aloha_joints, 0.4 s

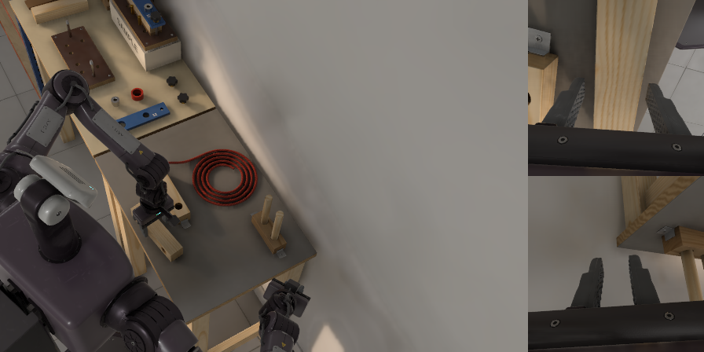R joints -23 75 -7 118 -18 -25 77, 489 -326 101, 69 14 -71, -20 98 0, 26. L joints 94 28 -125 109 -57 -7 -110, 385 112 43, -1 0 -100, -99 15 1, 63. Torso joints 827. Base. Camera -168 -565 1663, 47 29 -84, 64 -77 10
[1.634, 0.482, -2.185, 1.904, -0.998, -0.124, -1.926, 0.57, -0.401, 1.316, -0.129, 2.061, -0.312, -0.431, 1.341, 0.24, 0.827, 0.000, 0.000, 0.000]

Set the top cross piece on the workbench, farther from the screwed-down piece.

[1.561, 0.446, -2.192, 1.842, -0.962, -0.166, -1.947, 0.57, -0.404, 1.318, -0.128, 2.062, -0.311, -0.432, 1.342, 0.24, 0.826, 0.000, 0.000, 0.000]
